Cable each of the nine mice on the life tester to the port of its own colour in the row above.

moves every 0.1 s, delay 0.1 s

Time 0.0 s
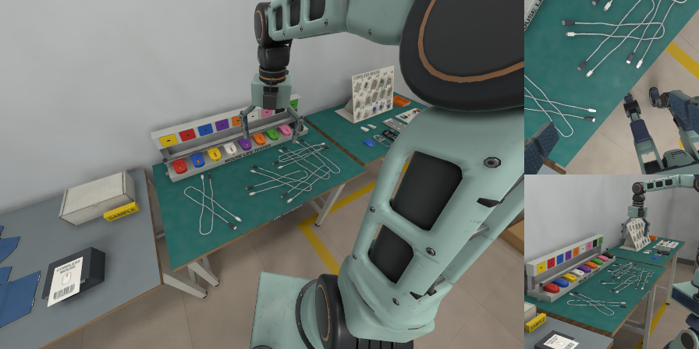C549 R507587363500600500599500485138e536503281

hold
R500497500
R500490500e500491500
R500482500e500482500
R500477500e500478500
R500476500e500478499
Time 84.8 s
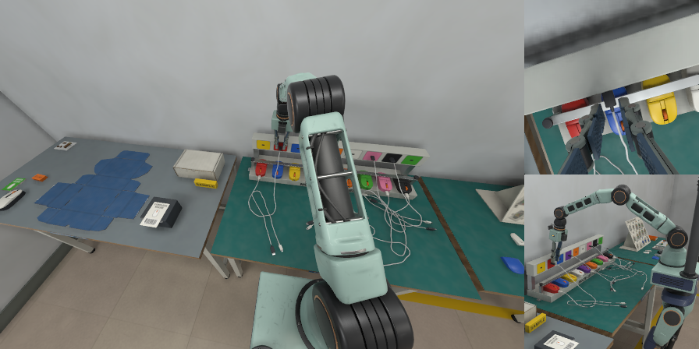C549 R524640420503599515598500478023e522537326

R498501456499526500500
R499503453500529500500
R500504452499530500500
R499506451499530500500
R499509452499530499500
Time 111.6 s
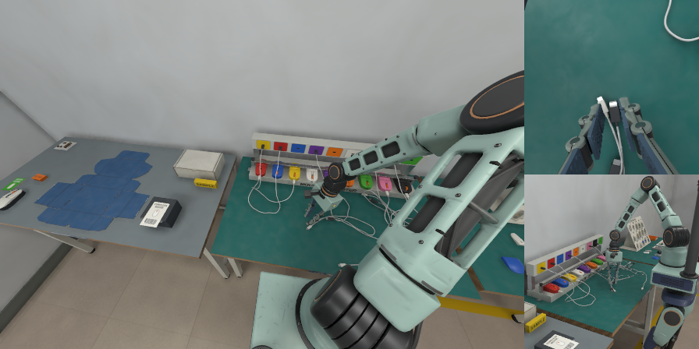C549 R555678337484598491449499586023e588534304

R502509496500494499500
R500504499
hold
R500500501500500500500
hold
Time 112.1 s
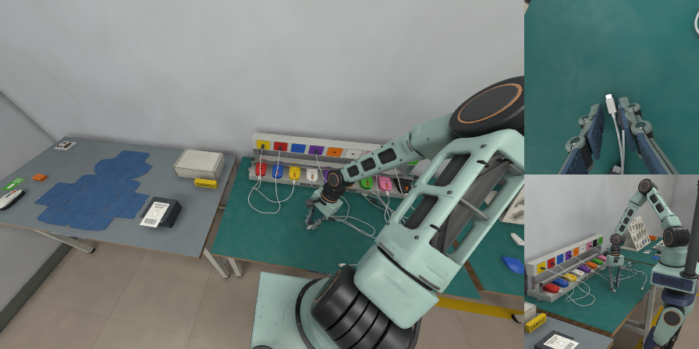C549 R556681336486598490444500583023e588535306

hold
R496501496500501500496
R491504493
R491509492500501500500
R494512495
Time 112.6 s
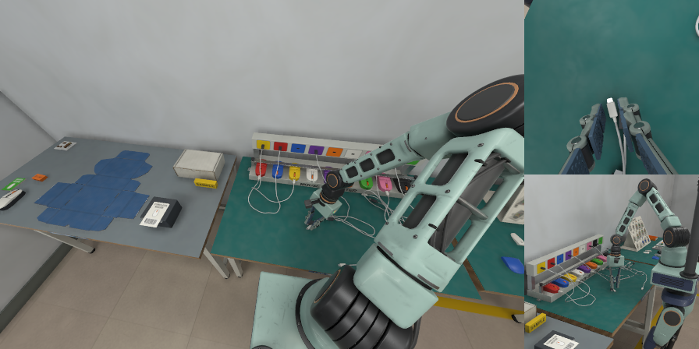C549 R554682335485598491445500583019e586535308

R499512499
R504510502
R509506506
R512502508
R510502506
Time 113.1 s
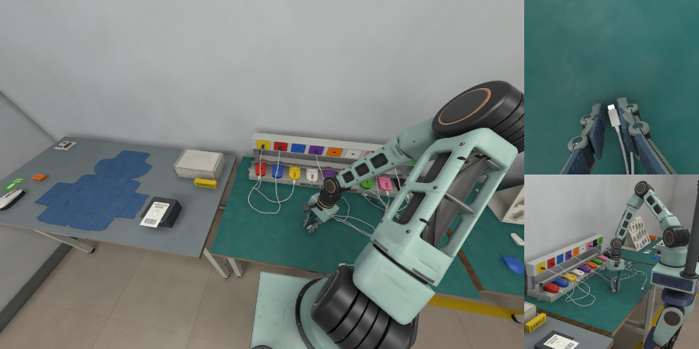C549 R555687335485598491445500583019e588539310

R507504505
R505504504
R504504503501500499491
R504504503501500499491
R504504504501500499491
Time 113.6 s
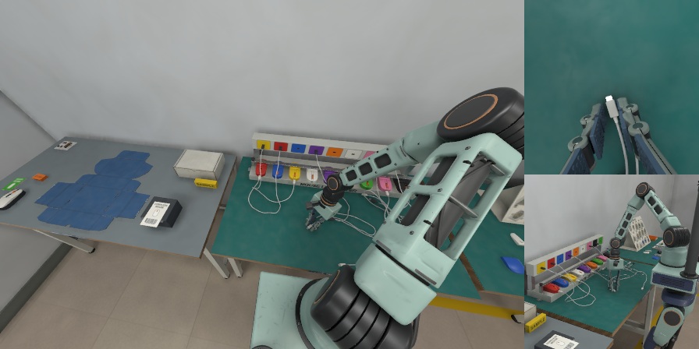C549 R558687336485598490445500583014e589540310

R502503503501500500494
R502503503501500500494
R502503503501500500494
hold
hold
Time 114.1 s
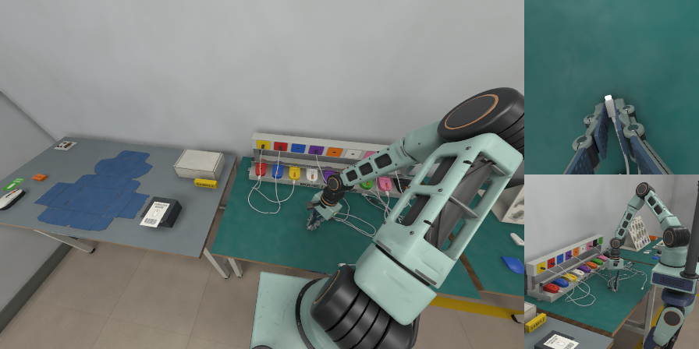C549 R558687337485598490445500583011e590540310

R502497503
R501489504501501499500
R497477502500503500500
R494469504500507500500
R487476510499517500500
